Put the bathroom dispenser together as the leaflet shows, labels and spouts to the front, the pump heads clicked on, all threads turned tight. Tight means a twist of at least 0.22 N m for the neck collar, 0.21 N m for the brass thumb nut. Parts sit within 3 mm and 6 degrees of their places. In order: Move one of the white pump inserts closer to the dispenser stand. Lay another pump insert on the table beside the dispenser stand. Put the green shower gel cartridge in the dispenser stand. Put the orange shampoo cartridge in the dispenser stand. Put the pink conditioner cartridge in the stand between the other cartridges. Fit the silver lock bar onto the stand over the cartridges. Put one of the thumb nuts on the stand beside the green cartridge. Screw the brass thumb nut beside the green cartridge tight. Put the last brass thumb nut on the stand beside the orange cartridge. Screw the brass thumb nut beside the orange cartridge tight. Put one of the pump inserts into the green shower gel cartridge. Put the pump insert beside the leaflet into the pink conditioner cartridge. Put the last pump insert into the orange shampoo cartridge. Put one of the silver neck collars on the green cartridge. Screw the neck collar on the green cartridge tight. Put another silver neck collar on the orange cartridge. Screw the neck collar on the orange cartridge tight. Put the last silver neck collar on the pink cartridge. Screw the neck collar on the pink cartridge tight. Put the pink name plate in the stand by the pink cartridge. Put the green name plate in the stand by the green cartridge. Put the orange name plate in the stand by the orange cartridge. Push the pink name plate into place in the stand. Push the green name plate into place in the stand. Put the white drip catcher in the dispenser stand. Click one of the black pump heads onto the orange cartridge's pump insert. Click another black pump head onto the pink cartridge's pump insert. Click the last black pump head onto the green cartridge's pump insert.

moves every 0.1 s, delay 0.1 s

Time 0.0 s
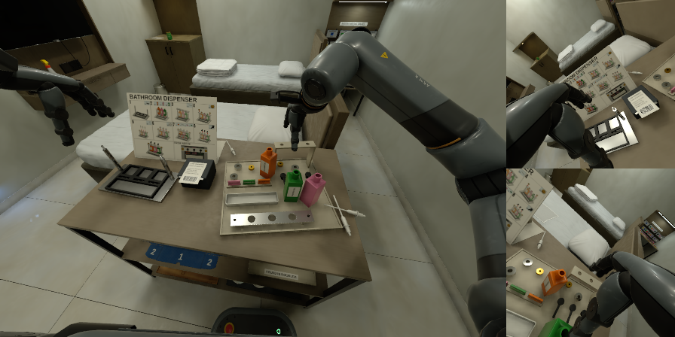C545 R529576358500600500504500600096t517487622i529606624m506607625r482607621e603556292 L405554336500600499497499400096t517513622i529394623m506393625r482393621e373560246 E502545

hold
Rm500498500
Rm500481499r501490501
Rm500456486r504458495
Ri500499500m500444464r505436468
Rm500456457r504446448
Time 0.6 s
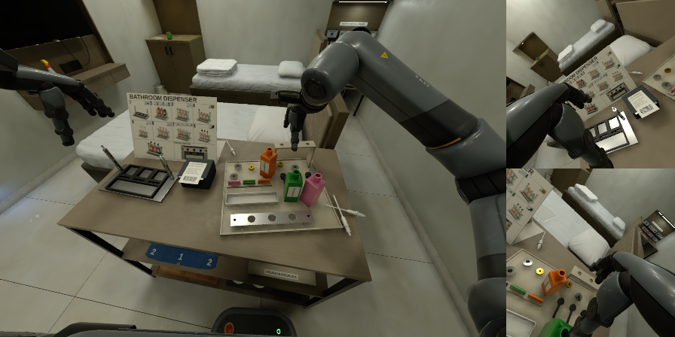C545 R529576358500600500504500600087t517487622i529606624m506576619r484581621e603556292 L405554336500600499497499400096t517513622i529394623m506393625r482393621e373560246 E502545

Rm500479467r501474452
hold
Rm500498493r500500492
Ri500499501m500500495r500500497
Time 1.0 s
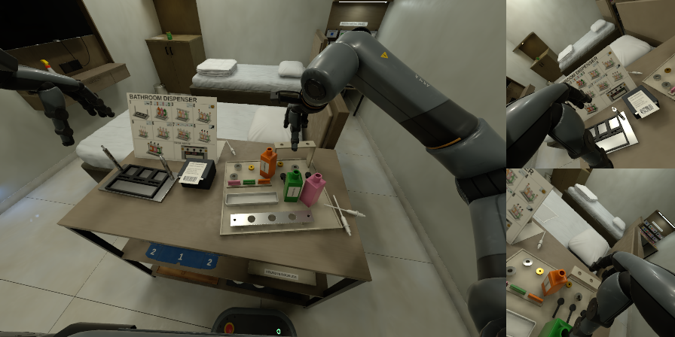C545 R529576358500600500504500600071t517487622i529605624m506544579r487540568e603556292 L405554336500600499497499400096t517513622i529394623m506393625r482393621e373560246 E502545

R504502498499505500500t500506502i499489502
R509506496497513500500t500511502i498483502
R515510494495521500500t500512502i499486501
R519513493494526499500t500511500i499490499
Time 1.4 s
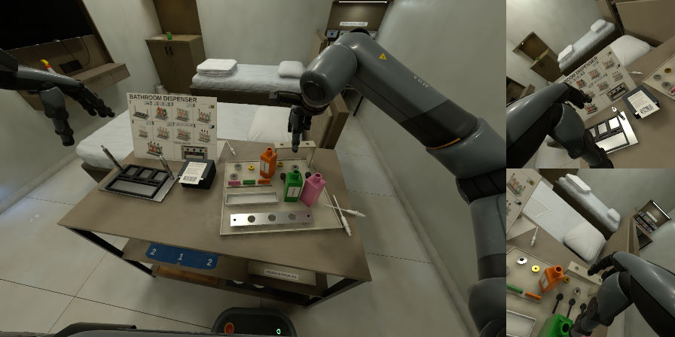C545 R532578357499600497517503598057t517494624i528592626m506544575r487540567e603556292 L405554336500600499497499400096t517513622i529394623m506393625r482393621e373560246 E502545

R522514492494529499500t500510499i499491499e500488501 Le500500499
R522515491493531499500t500509500i499490500e500479500
R523514491493531499500t500511500i499488500e499475500
R523514492493531499500t500512500i499488500e498477500
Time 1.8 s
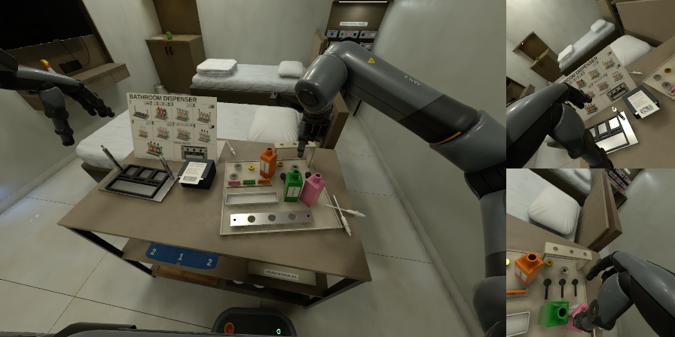C545 R541584353497599488558512580039t517507624i527580625m506544575r487540567e603551292 L405554336500600499497499400096t517513622i529394623m506393625r482393621e373560246 E502545

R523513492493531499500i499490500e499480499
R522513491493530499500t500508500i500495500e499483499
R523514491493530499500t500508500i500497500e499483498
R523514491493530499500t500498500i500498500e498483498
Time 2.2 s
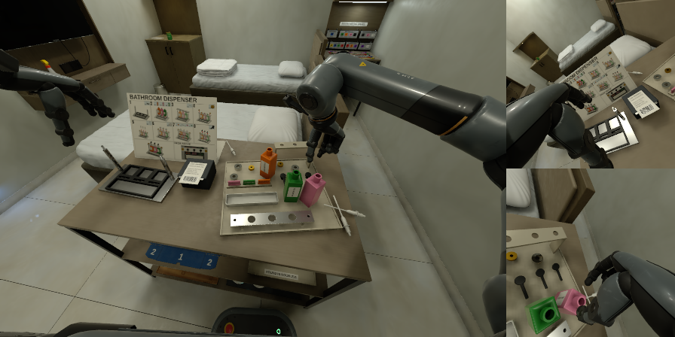C545 R551591349491598480588517543022t517518624i526569625m506544575r487540567e603543292 L405555336500600499497499400096t517513622i529394623m506393625r482393621e373560246 E502545

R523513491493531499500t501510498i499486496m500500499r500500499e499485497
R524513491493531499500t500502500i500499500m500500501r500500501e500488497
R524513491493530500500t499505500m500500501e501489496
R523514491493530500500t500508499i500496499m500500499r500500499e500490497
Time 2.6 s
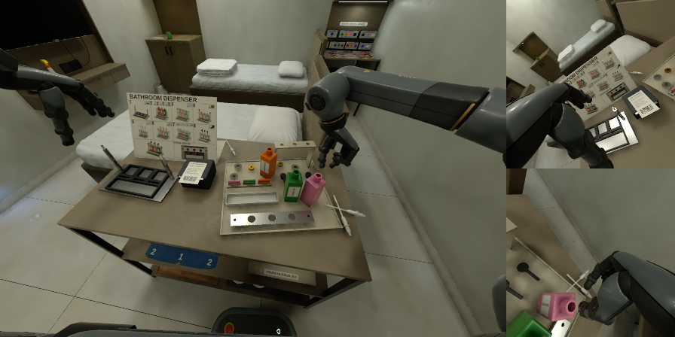C545 R562597345482596477598518496013t517524623i525563624m506544575r487540567e603536290 L405554336500600499497499400096t517513622i529394623m506393625r482393621e373560246 E502545

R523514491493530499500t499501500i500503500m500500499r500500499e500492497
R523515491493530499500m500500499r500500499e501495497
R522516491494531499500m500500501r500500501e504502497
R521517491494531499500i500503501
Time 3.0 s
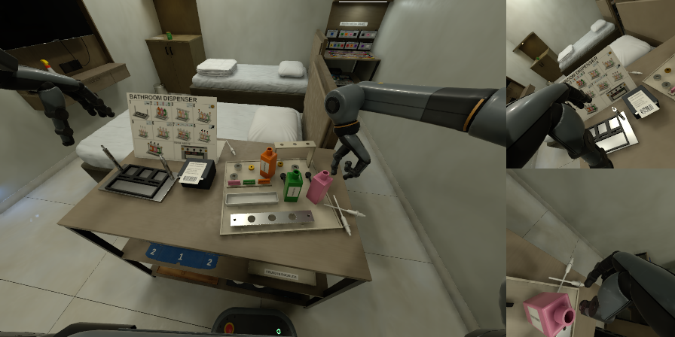C545 R572603341472594478586514450013t517526623i525566624m506544574r487540566e603532289 L405554336500600499497499400096t517513622i529394623m506393625r482393621e373560246 E502545

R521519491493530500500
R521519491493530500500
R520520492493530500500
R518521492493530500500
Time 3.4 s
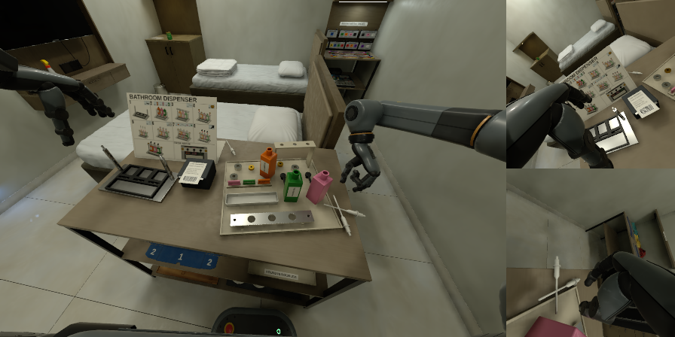C545 R580611337464592484553506415015t516525623i525568625m506544575r487540567e607538287 L405554336500600499497499400096t517513622i529394623m506393625r482393621e373560246 E502545

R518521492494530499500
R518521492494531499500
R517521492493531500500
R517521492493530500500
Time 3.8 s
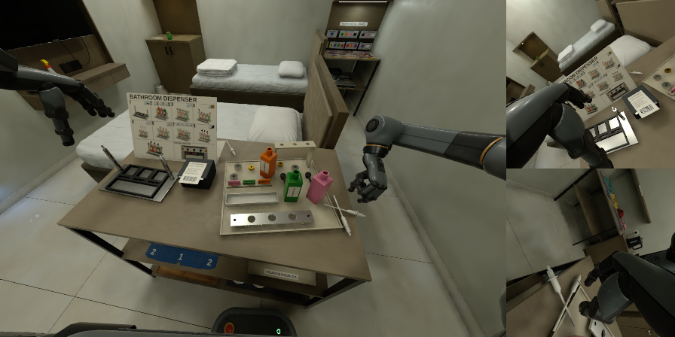C545 R588621334460591493508496400015t516525623i525568625m506544575r487540567e611545283 L405554336500600499497499400096t517513622i529394623m506393625r482393621e373560246 E502545

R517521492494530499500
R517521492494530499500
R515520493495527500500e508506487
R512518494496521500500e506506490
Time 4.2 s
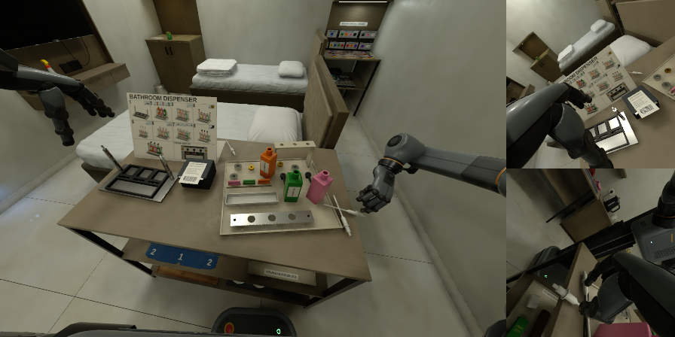C545 R595630331460592502463486408015t516525623i525568625m506544575r487540567e616551277 L405554336500600499497499400096t517513622i529394623m506393625r482393621e373560246 E502545

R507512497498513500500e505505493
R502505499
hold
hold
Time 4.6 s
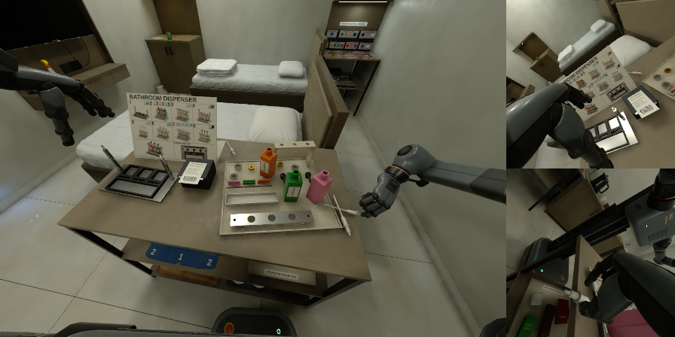C545 R598635329461592506449484416015t516525623i525568625m506544575r487540567e618553274 L405554336500600499497499400096t517513622i529394623m506393625r482393621e372560246 E502545

hold
R501501500
R501508499499500499500
R501515497498500499500
R501517498
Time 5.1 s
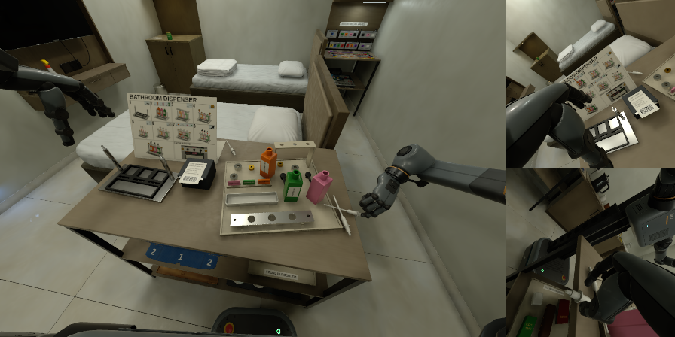C545 R598636329461592506449484416015t516525623i525568625m506544575r487540567e618554275 L405554336500600499497499400096t517513622i529394623m506393625r482393621e373560246 E502545

R500515499
R500509500
hold
hold
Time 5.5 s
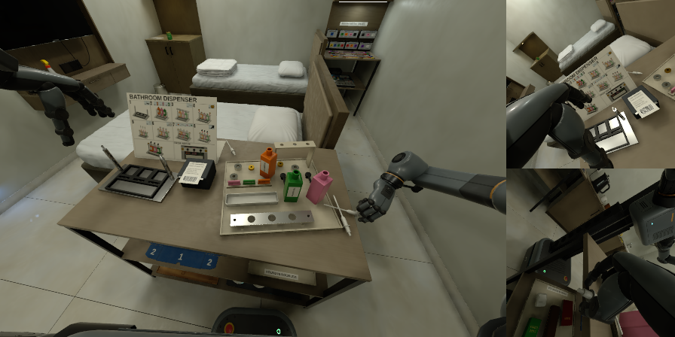C545 R598642329461592505449483416015t516525623i525568625m506544575r487540567e616557276 L405554336500600499497499400096t517513622i529394623m506393625r482393621e373560246 E502545

hold
Rt500505500i499495500
hold
Ri499495500
Rt500504500i499494500
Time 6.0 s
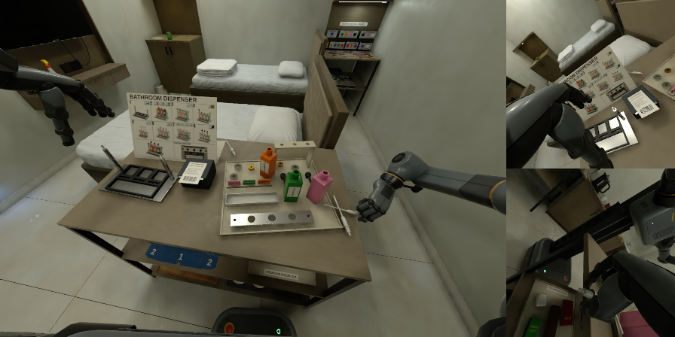C545 R598642329461592505449483416010t516528623i525565625m506544575r487540567e616557276 L405554336500600499497499400096t517513622i529394623m506393625r482393621e373560246 E502545

Rt500503500i499494500
Rt500503500i499494500
Rt500504500i499494499
Ri499494499
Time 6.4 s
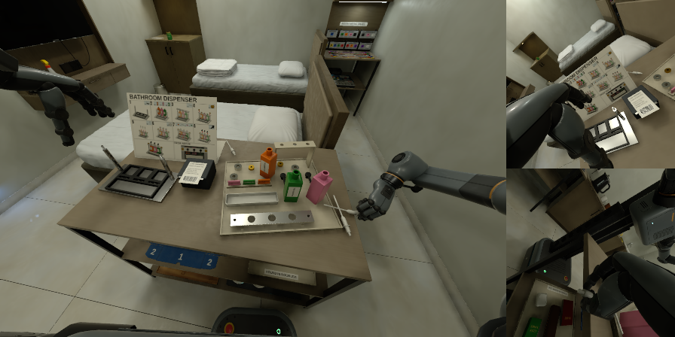C545 R598642329461592505449483416003t516532623i525559625m506544575r487540567e617557276 L405554336500600499497499400096t517513622i529394623m506393625r482393621e373560246 E502545

Rt501503499i500495498
Rt502509497i499490496m500500497r500500497
Rt503515495i499486494
Rt502516495i499486494m500500497r500500497
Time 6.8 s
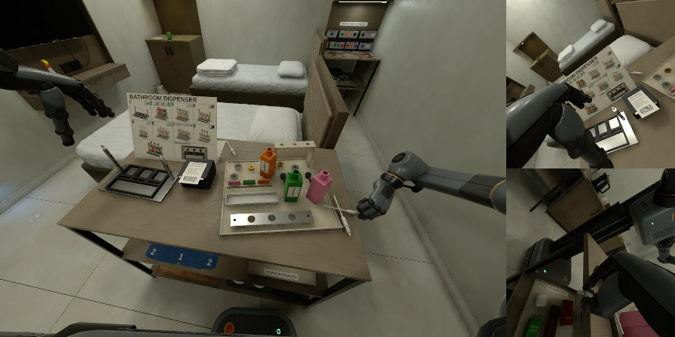C545 R598642329461592505449483416001t516532623i524556625m506544575r487540566e616557276 L405554336500600499497499400096t517513622i529394623m506393625r482393621e373560246 E502545

R500498500499500498500i499485494m500500497r500500497
R501495501499500495500m500500497r500500497
R503494503499500495500t504514496m500500497r500500497
R504495506499500497500m500500497r500500497
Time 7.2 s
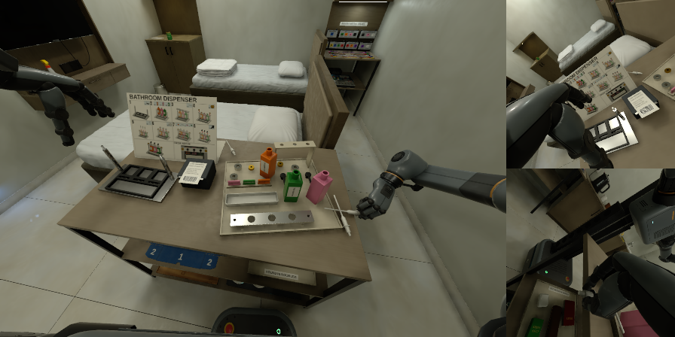C545 R599641329465594504448484416000t514534623i524555625m506544570r487540562e616556276 L405554336500600499497499400096t517513622i529394623m506393625r482393621e373560246 E502545

R505498509499499498500
R506500510m500500497r500501497
R506500510
R506500510m500500497
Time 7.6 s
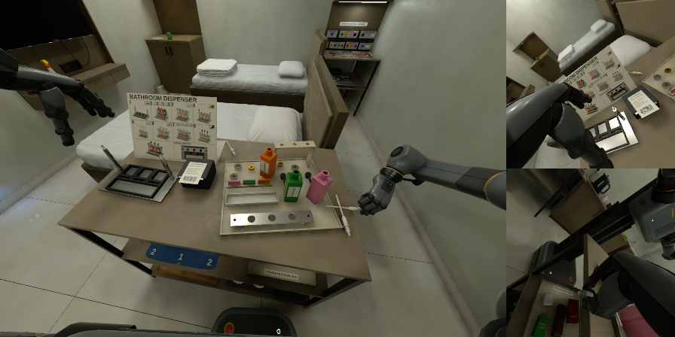C545 R601640332468595503448485416000t515534623i524555625m506544567r487540559e614557280 L405554336500600499497499400096t517513622i529394623m506393625r482393621e373560246 E502545

R505500510r500501499
R503500511
R500500510t505515496m500501499r500501499
R497500509
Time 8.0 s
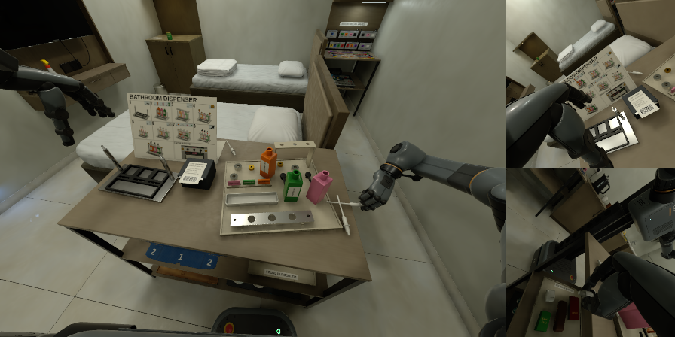C545 R603640337468595503448485416000t515534623i524555625m506544564r487542557e611561284 L405554336500600499497499400096t517513622i529394623m506393625r482393621e373560246 E502545

R495500509
R495500509
R494500508
R494500508
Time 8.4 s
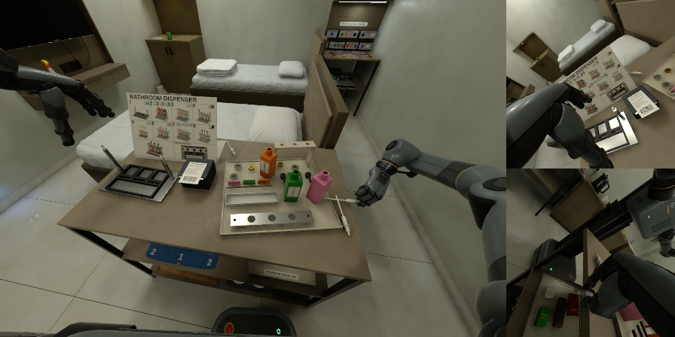C545 R601640341468595503448485416000t515534623i524556625m506545564r486542557e607563287 L405554336500600499497499400096t517513622i529394623m506393625r482393621e373560246 E502545

R494500508
R494500508500501500500
R496500506
R498500503t508514495r500501500
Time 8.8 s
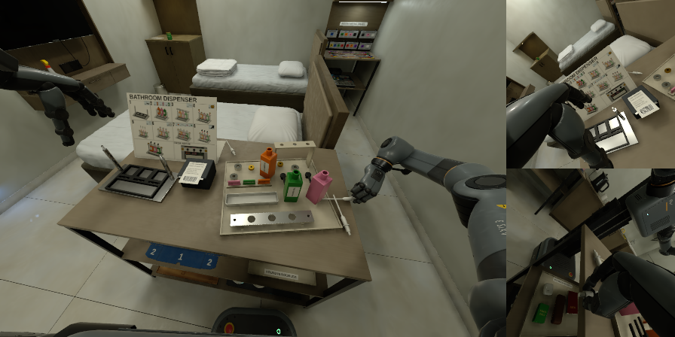C545 R599640345468595503448485416000t514534623i524556625m506545564r486542557e604565290 L405554336500600499497499400096t517513622i529394623m506393625r482393621e373560246 E502545

hold
hold
hold
hold
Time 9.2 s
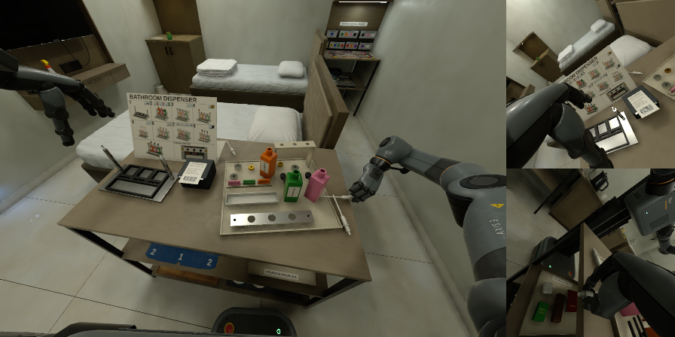C545 R598640345468595503448485416000t515534623i524556625m506545564r486543557e603566290 L405554336500600499497499400096t517513622i529394623m506393625r482393621e373560246 E502545

hold
hold
hold
hold
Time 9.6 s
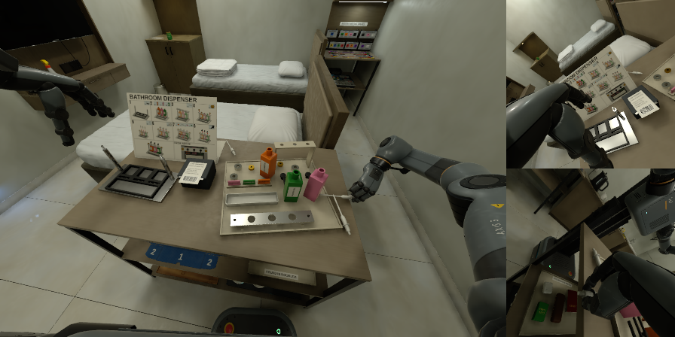C545 R598640345468595503448485416000t515534623i524556625m506545564r486543557e603566290 L405554336500600499497499400096t517513622i529394623m506393625r482393621e373560246 E502545

hold
hold
Re499495502
hold
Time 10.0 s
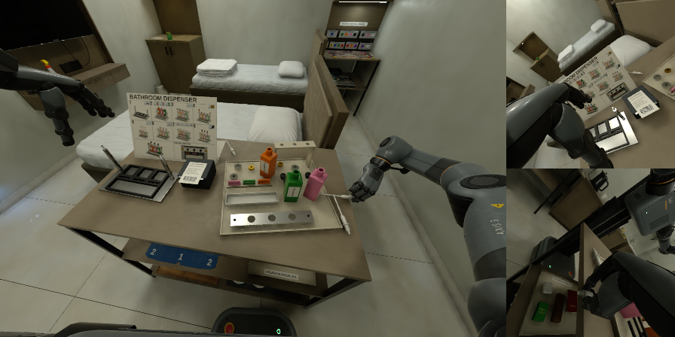C545 R598640345468595503448485416000t516533623i524556625m506545564r486543557e603566290 L405554336500600499497499400096t517513622i529394623m506393625r482393621e373560246 E502545

Re499494503
Re498491504
R500500500500502500500
R500500501500506500500
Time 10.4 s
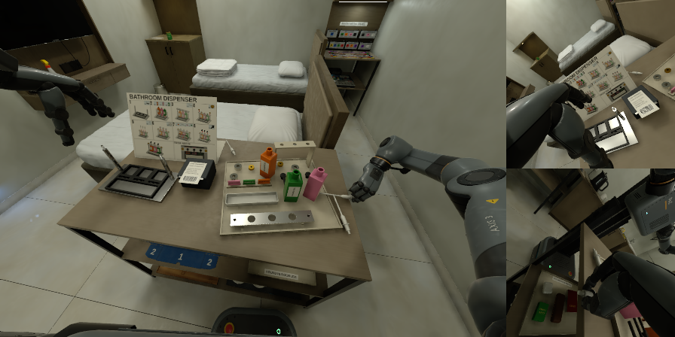C545 R598640345468595503448485416000t516533623i524556625m506545564r486543557e603562292 L405554336500600499497499400096t517513622i529394623m506393625r482393621e373560246 E502545

R500500501500510500500
R500499500500511500500
R502496500501510500500
R507488501e506489496
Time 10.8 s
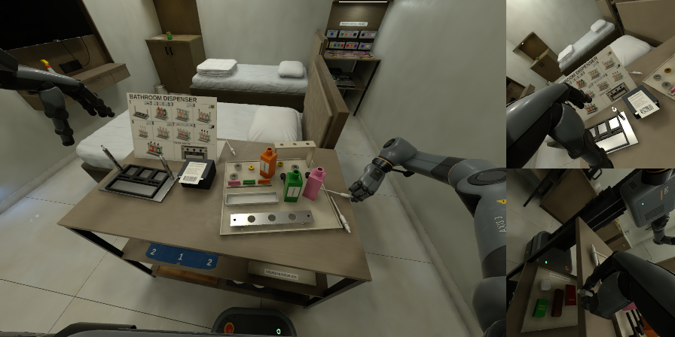C545 R598640346469595507438485423001t517533623i524556625m506545564r486543557e605561289 L405554336500600499497499400096t517513622i529394623m506393625r482393621e373560246 E502545

R511482501
R512479500
R513480494
R510482483
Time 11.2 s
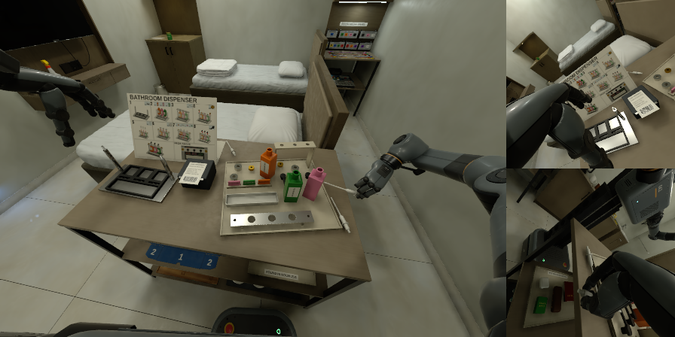C545 R602634346469595509434486426001t517533623i524556625m506545564r486543557e608557288 L405555336500600499497499400096t517513622i529394623m506393625r482393621e373560246 E502545

R507485470
R503488456
R495490449499501501500t503515495
R479492452499504501500
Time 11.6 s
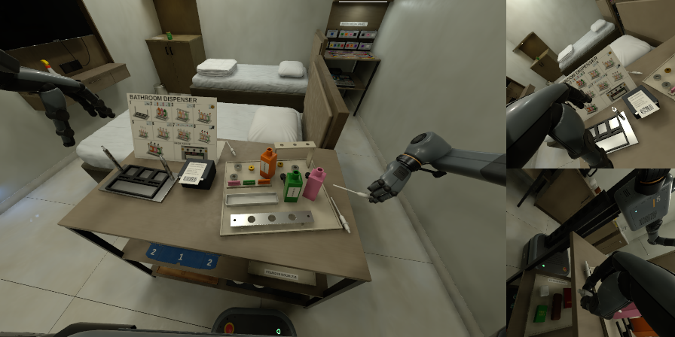C545 R606627334470595509434486426001t518533623i524556625m506545564r486543557e617546275 L405555336500600499497499400096t517513622i529394623m506393625r482393621e373560246 E502545

R463494463499507500500
R450496479499510500500
R443498491498512500500e502492486
R441499497498513500500e499493496
